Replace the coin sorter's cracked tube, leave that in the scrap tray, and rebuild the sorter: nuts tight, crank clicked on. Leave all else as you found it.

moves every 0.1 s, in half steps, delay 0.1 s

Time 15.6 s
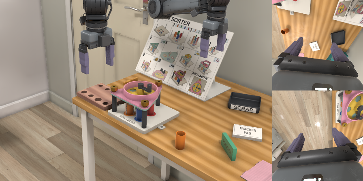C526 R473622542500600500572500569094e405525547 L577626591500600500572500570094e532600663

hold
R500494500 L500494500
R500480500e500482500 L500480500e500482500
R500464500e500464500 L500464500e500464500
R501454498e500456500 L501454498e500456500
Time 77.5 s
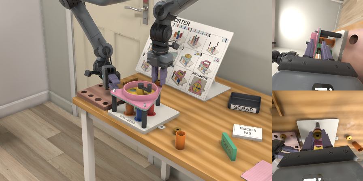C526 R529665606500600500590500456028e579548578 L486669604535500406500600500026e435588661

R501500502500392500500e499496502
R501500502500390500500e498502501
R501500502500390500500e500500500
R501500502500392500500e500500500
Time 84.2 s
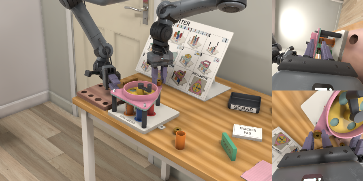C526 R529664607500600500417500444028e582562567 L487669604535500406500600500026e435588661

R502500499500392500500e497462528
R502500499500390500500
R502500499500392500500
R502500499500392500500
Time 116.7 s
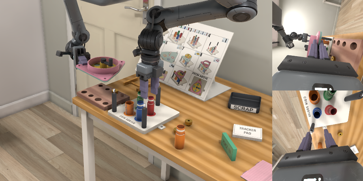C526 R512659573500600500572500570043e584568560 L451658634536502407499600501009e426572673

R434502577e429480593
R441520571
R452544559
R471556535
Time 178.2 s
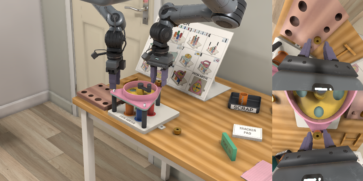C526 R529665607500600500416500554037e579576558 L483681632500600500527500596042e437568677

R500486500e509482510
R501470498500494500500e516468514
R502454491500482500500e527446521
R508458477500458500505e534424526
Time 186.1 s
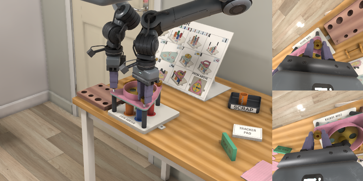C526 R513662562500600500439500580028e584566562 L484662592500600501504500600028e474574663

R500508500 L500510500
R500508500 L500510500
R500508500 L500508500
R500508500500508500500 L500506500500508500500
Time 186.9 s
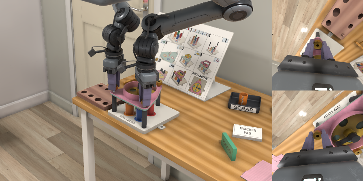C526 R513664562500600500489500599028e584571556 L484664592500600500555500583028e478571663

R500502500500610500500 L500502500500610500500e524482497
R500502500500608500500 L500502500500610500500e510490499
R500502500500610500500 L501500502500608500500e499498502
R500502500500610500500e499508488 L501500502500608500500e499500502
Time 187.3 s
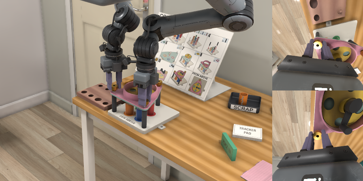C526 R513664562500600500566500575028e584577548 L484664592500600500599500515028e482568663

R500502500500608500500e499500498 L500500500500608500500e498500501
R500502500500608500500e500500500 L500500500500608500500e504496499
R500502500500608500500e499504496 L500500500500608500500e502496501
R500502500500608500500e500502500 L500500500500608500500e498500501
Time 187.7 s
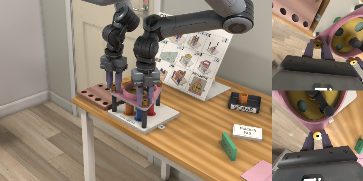C526 R513664562500600500600500502028e584577548 L484664592500600500578500438028e482568663

R500502500500610500500e500496506 L500500500500608500500e500498500
R500500500500608500500e501500502 L500500500500608500500e496502501
R498500501500608500500e500502500 L500500500500608500500
R498500501500608500500e499502498 L500500500500608500500e504498499
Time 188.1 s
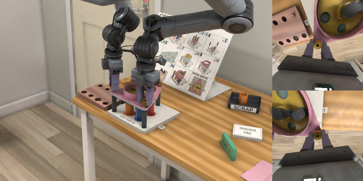C526 R513664562500600500569500428028e584577548 L484664592500600500507500400028e483567663

R498500501500608500500e500496506 L500500500500608500500e498502501
R498500501500608500500e500500500 L501498502500606500500e498502501
R498500501500608500500e499498502 L501498502500606500500e498504499
R498500501500608500500e501498502 L501498502500608500500e503500497
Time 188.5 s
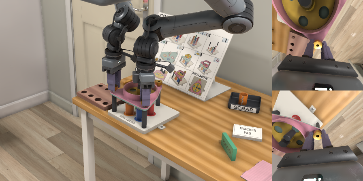C526 R513664562500600500493500400028e584577549 L484664592500600500432500427028e482567663

R498500501500608500500e499496504 L501498502500608500500e505498496
R498500501500608500500e500502500 L501498502500608500500e508496498
R498500501500606500500e500500500 L501498502500608500500e499502498
R498500501500608500500e499502498 L501498502500608500500
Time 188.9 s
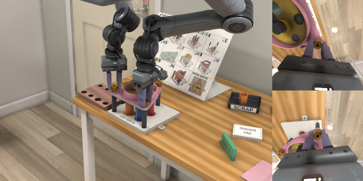C526 R513664562500600500416500446028e584577549 L484664592500600500401500511028e483567663

R499500502500608500500e500500500 L501498502500608500500e527480492
R499500502500604500500e498508492 L501498502500606500500
R499500502500590500500 L501498502500590500500
R499500502500576500500 L501498502500574500500
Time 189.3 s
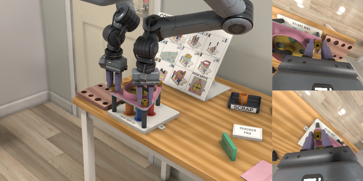C526 R513664562500600500401500516028e584579546 L484664592500600500434500575028e489562661

R499500502500568500500 L502498499500566500500e562452468
R501500502500544500500 L501498502500544500500e566446463
R501500502500516500500 L501498502500518500500
hold
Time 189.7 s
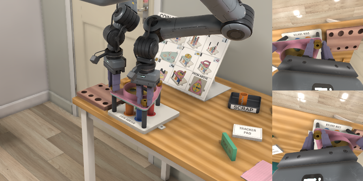C526 R513664562500600500409500541028e583581543 L484664592500600500456500590028e499555655

hold
R501500502500500500510 L501498502500500500510
hold
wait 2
L500500500
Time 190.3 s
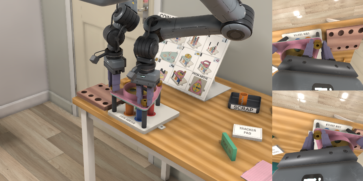C526 R513664562500600500409500542038e583581543 L484664592500600500457500590038e499554655

hold
R499500498500482500500 L499500498500482500500
R500500500500440500500e502484522 L500500500500438500500
R498500501500406500500 L500500500500404500500
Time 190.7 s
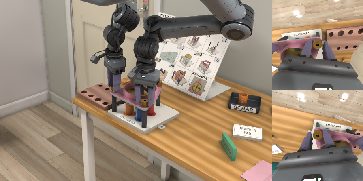C526 R513664562500600500405500530038e584580545 L484664592500600500446500584038e497556657

R498500501500392500500e503474534 L500500500500394500500e421564535
R499500498500390500500 L500500500500392500500e406572535
R500500500500392500500 L497502503502392499500
R502500501500392500500e500472537 L500500500502392499500
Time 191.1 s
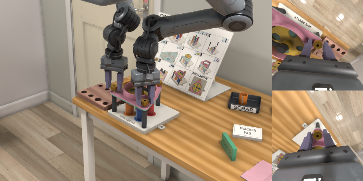C526 R513664562500600500413500451038e584574553 L484664592499600500402499518038e481569663

R502500499500392500500 L501500498500390500500
R498500501500392500500 L500500500500390500500e468522505
R498500501500390500500e495480526 L500500500500392500500
R502500499500390500500e497488513 L500500500502392499500
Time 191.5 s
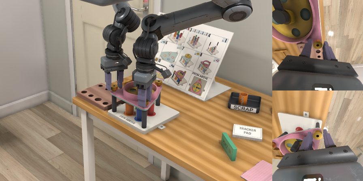C526 R513665562500600500488500401038e583568560 L484664592499600500427499431038e473574664

R500500500500392500500e502500499 L499500498502392499500
R500498500500392500500e499500498 L500500500499390498500e488506501
R500500500500392500500e499500498 L500500500499390498500
R501500502500390500500e501502496 L502500501500392500500e491504498
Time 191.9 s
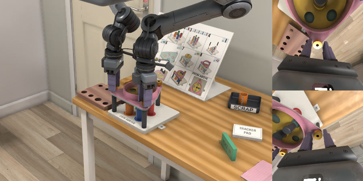C526 R513664562500600500566500424038e583568561 L484664592500600500503500400038e469577663

R499500498500390500500e500500500 L498502499500392500500e508496500
R500500500500392500500e501502498 L500500500500392500500e504498499
R501500502500392500500e500498500 L502500501500390500500e502498499
R500500500500390500500e500500500 L498500501500390500500e502500499
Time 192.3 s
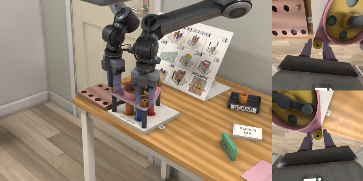C526 R513664562500600500599500488038e584568560 L484664592500600500569500427038e469577663

R500500500500390500500e500494506 L500500500500392500500e506498500
R499500498500392500500e499496504 L500500500500392500500e499502498
R500500500500392500500e501500498 L500500500500390500500e501500498
R500500500500392500500e500498500 L500500500500390500500e498502499
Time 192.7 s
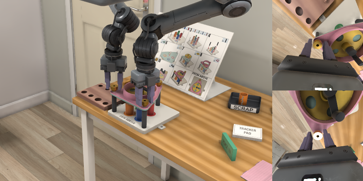C526 R513665562500600500568500573038e583568561 L484664592500600500599500513038e470577663

R500500500500390500500e501500498 L502500501500392500500e502500499
R500500500500390500500e500500500 L500500500500392500500e506496500
R500500500500392500500e500500500 L500500500500390500500e504500499
R500500500500392500500 L500500500500390500500e502500499
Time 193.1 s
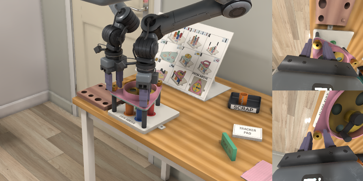C526 R513664562500600500502500600038e583567561 L484664592501600500565499576038e470577663

R500500500500390500500 L498500501500392500500e498502501
R501498502500400500500 L500500500500400500500
R500500500498424501500 L500500500500424500500
R499500498498442501500 L499500498500444500500e485510500
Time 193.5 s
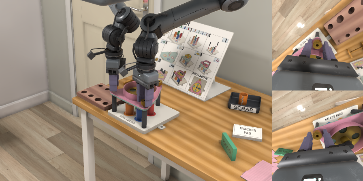C526 R513664562500600500427500569038e581562569 L484664592500600501488499599038e467579663

R500500500500450500500 L500500500500450500500
R498500501500454500500e465454560 L500500500500454500500
R500500500500470500500e458446566 L499500498500470500500
hold
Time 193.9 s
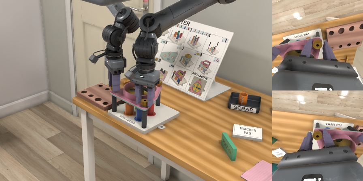C526 R513664562500600500410500543038e575554579 L484664592500600500458500591038e465581662

L502500499
hold
hold
hold
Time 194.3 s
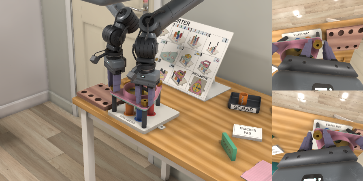C526 R513664562500600500409500541038e575553579 L484664592500600501456499590038e465581662

R500500500500500500462 L500500500500500500462
R500500500
hold
hold
hold
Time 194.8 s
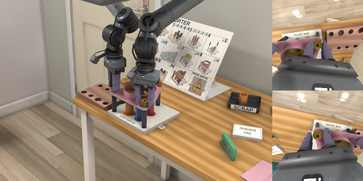C526 R513664562500600500409500541037e575553579 L484664592500600501456499590028e465581662

hold
hold
hold
R498500501500522500500 L500500500500520500500
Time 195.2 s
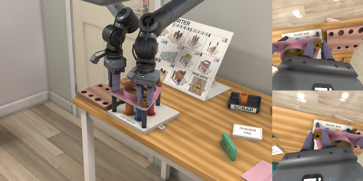C526 R513664562500600500409500541028e575553579 L484664592500600500456500590028e465581662

R498500501500564500500 L500500500500564500500
R498500501500598500500e535544447 L500500500500598500500e529478506
R498500501500608500500e545572410 L500500500500608500500
R498500501500610500500 L500500500500608500500
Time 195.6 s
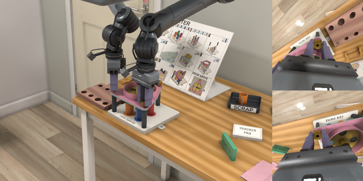C526 R513665562500600500452500588028e581563567 L484664592500600500519500598028e470577663

R498500501500610500500e517546441 L500500500500608500500
R498500501500610500500 L500500500500610500500
R498500501500610500500 L500500500500610500500e539470499
R498500501500610500500 L500500500500610500500
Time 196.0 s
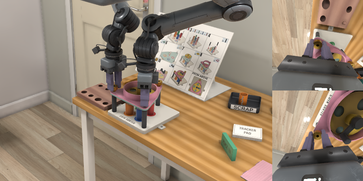C526 R513665562500600500533500595028e584571556 L484664592501600500586499552028e478571663

R498500501500610500500e501520475 L500500500500610500500
R498500501500610500500 L501500502500608500500e516486498
R498500501500608500500 L501500502500608500500e496502499
R498500501500610500500e497518476 L501500502500610500500e498502501
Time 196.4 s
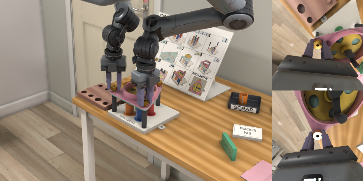C526 R513665562500600500592500539028e584576549 L484664592501600500596499471028e482568663

R498500501500610500500e498506494 L501500502500610500500e498504499
R498500501500608500500e499504496 L501500502500608500500e499502498
R498500501500608500500e499504496 L501500502500608500500e501500498
R500500500500610500500e498500501 L500500500502610499500e498504499
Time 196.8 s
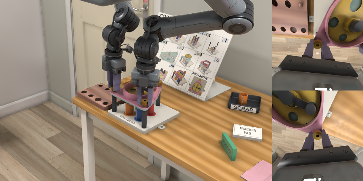C526 R513665562500600500590500457028e584578547 L484664592500600499542499409028e482568663

R500500500500610500500e500494508 L500500500500608500500e503500497
R500500500500608500500e499500502 L500500500500608500500e505498496
R498500501500608500500e498502501 L500500500500610500500e508496498
R500500500500610500500e498502499 L500500500500610500500e501500498
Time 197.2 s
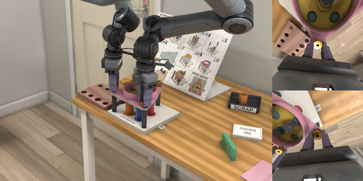C526 R513665562500600500529500404028e584578548 L484664592500600499461499408028e482567663

R500500500500610500500e500496506 L500500500500608500500e499502498
R500500500500608500500e499502498 L500500500500608500500e500500500
R500500500500608500500e498500501 L500500500500610500500e498502499
R500500500500610500500e499498504 L500500500500610500500e504498499
